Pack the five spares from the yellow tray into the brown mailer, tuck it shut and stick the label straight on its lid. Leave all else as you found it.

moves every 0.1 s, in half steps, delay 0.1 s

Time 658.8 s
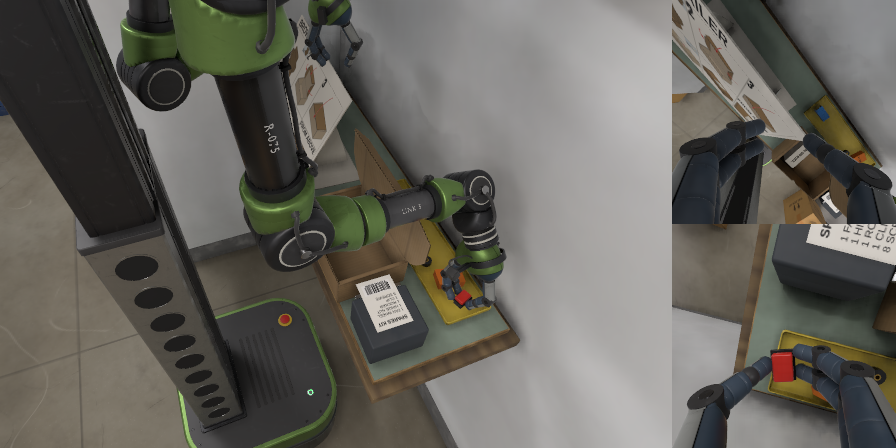C551 R566695363495599487434506575020t500480645i512518647m488517647e482619346 L502633477513599505591490459039t500528645i512472646m488472646e419616431

R374442488516454476500t500512496i500490496m500489496
R368458535511456478500t500514495i500489496m500488495
R370474570509458482500i500488496
R376488591505458487500
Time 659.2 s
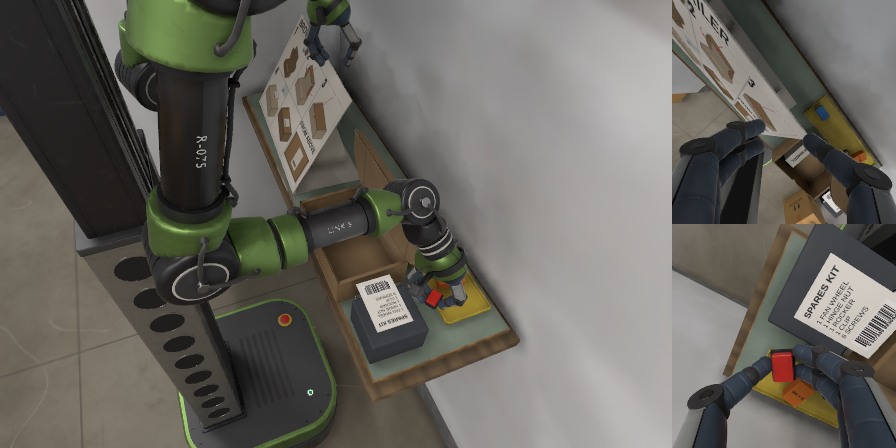C551 R550686358508600497420508559020t500480645i512518646m488517647e453615331 L502632476513599505591490459039t500528645i512472646m488472646e419616431

R385500601504460491500
R399514611499460497500
R412528616492460505500
R435558608478464513500
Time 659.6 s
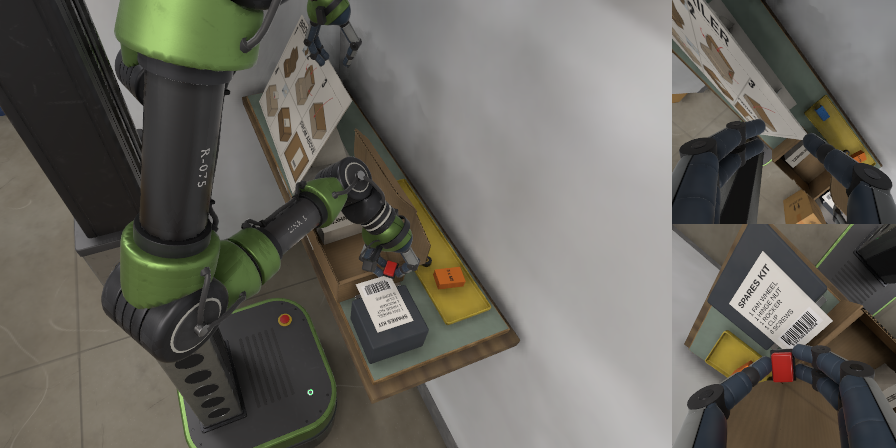C551 R528684376516599502408514537019t500480645i512517646m488517646e457611311 L502632477513599505591490459039t500528645i512472646m488472646e419616431

R457586588467472519500
R483602560465482519500
R500598534471490514500
R509580516
